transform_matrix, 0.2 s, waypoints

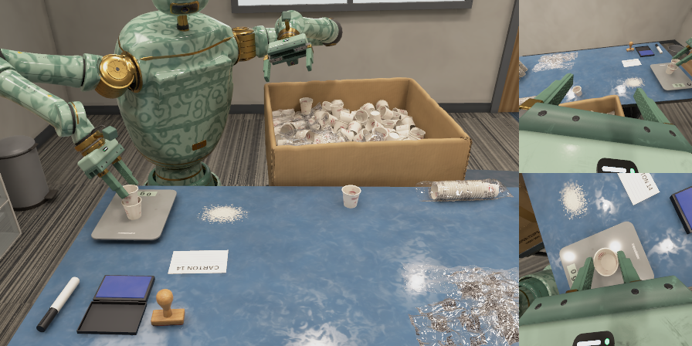R 428 -389 103, 44 32 -84, 58 -81 0, 43. L 496 94 297, 64 -67 -37, -77 -57 -29, 110. Camera 1376 -778 691, -66 57 -50, 67 75 -3
right matrix: 0.684 0.581 0.442 0.428 0.484 -0.814 0.320 -0.389 0.546 -0.005 -0.838 0.103; gripper: 0.043
left matrix: 0.019 -0.770 0.638 0.496 -0.470 -0.570 -0.674 0.094 0.883 -0.287 -0.372 0.297; gripper: 0.110

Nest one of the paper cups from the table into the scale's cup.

right matrix: 0.684 0.579 0.443 0.427 0.484 -0.815 0.317 -0.390 0.545 -0.003 -0.838 0.088; gripper: 0.042
left matrix: 0.018 -0.770 0.638 0.496 -0.469 -0.570 -0.674 0.094 0.883 -0.287 -0.372 0.297
